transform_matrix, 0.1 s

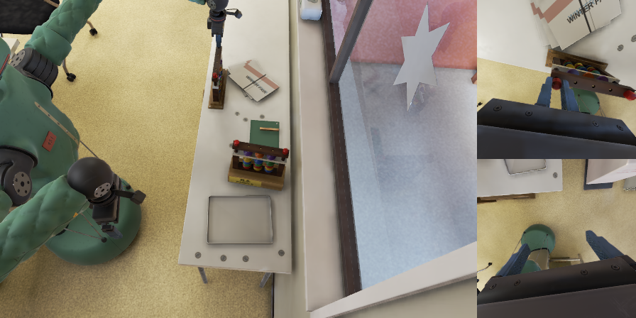R 470 -402 385, 0 0 -100, 0 -100 0, 110. L 786 432 205, 0 0 -100, -16 -99 0, 18. Base. Camera 731 -736 1221, 7 49 -87, 99 -10 3
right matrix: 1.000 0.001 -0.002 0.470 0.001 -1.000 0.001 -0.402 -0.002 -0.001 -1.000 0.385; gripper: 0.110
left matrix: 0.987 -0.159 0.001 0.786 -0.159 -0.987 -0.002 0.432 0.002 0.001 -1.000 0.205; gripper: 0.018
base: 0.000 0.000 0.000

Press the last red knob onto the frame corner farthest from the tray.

right matrix: 1.000 0.001 -0.003 0.470 0.001 -1.000 0.002 -0.402 -0.003 -0.002 -1.000 0.385
left matrix: 0.987 -0.159 0.002 0.786 -0.159 -0.987 -0.002 0.432 0.002 0.001 -1.000 0.203; gripper: 0.000
